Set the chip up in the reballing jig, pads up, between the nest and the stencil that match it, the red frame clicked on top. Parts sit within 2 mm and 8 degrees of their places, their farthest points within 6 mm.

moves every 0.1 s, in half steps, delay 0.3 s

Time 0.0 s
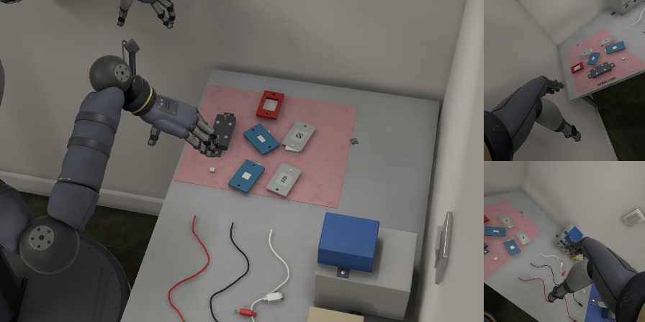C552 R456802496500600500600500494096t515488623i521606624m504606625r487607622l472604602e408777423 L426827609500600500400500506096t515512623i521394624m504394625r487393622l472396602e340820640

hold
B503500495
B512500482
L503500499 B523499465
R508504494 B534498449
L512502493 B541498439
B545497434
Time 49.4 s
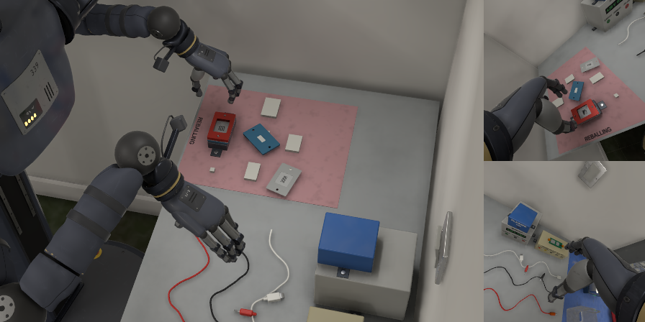C552 R471802443500600500591500458096t515488623i521606624m504606625r487607622l472604602e400777392 L467849570501600500402501521062t515492624i524415625m506415625r490460566l479461559e375823612

done
